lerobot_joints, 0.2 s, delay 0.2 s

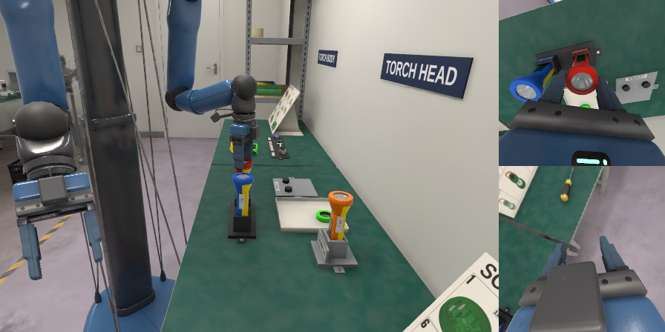R joints 14 -6 113 1 -65 -1, 529 -327 220, 65 -16 -74, -23 -97 0, 66. L joints 3 -19 127 0 -108 20, 313 227 179, 0 0 -100, -38 92 0, 57. Torso joints 828. Base. Camera 969 -407 511, -66 66 -36, 70 71 2
{"right_j1.pos": 14.1, "right_j2.pos": -6.0, "right_j3.pos": 113.2, "right_j4.pos": 0.5, "right_j5.pos": -65.1, "right_j6.pos": -0.6, "right_grip.pos": 70, "left_j1.pos": 2.6, "left_j2.pos": -18.6, "left_j3.pos": 127.1, "left_j4.pos": -0.2, "left_j5.pos": -108.3, "left_j6.pos": 19.8, "left_grip.pos": 61, "t1.pos": 828.3, "forward.pos": 0.0, "left.pos": 0.0, "turn_left.pos": 0.0}

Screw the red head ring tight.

{"right_j1.pos": 14.1, "right_j2.pos": -6.0, "right_j3.pos": 113.2, "right_j4.pos": 0.5, "right_j5.pos": -65.2, "right_j6.pos": -0.6, "right_grip.pos": 70, "left_j1.pos": 2.8, "left_j2.pos": -18.4, "left_j3.pos": 126.7, "left_j4.pos": -0.1, "left_j5.pos": -108.6, "left_j6.pos": -35.4, "left_grip.pos": 56, "t1.pos": 828.2, "forward.pos": 0.1, "left.pos": -0.1, "turn_left.pos": 0.0}
